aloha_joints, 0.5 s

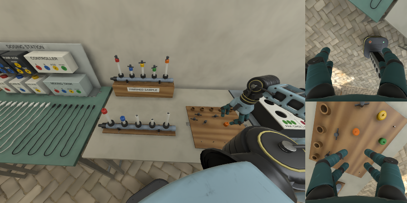R joints 88 133 -95 119 -91 83 -10, 194 -554 926, 1 1 -100, -100 7 -1, 36, tips 18 -26 131, 19 26 131, -19 27 131, -19 -26 131. L joints 123 95 -99 126 -78 110 -56, 327 375 1069, 0 0 -100, 0 -100 0, 112, tips 19 66 131, 19 -66 131, -19 -66 131, -19 66 131. Torso joints 690. Base. Head -29 47. Camera 120 -39 1390, 60 -34 -73, -49 -87 0
[2.146, 1.652, -1.732, 2.205, -1.353, 1.928, -0.974, 1.00, 0.019, 0.066, 0.131, 0.019, -0.066, 0.131, -0.019, -0.066, 0.131, -0.019, 0.066, 0.131, 1.538, 2.317, -1.659, 2.074, -1.593, 1.454, -0.174, 0.32, 0.018, -0.026, 0.131, 0.019, 0.026, 0.131, -0.019, 0.027, 0.131, -0.019, -0.026, 0.131, 0.690, 0.000, 0.000, 0.000, -0.512, 0.818]

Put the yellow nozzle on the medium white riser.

[2.151, 1.647, -1.727, 2.200, -1.347, 1.936, -0.972, 1.00, 0.019, 0.066, 0.131, 0.019, -0.066, 0.131, -0.019, -0.066, 0.131, -0.019, 0.066, 0.131, 1.545, 2.421, -1.796, 1.802, -1.600, 1.324, -0.423, 0.33, 0.018, -0.026, 0.131, 0.019, 0.027, 0.131, -0.019, 0.027, 0.131, -0.019, -0.026, 0.131, 0.686, 0.000, 0.000, 0.000, -0.511, 0.818]
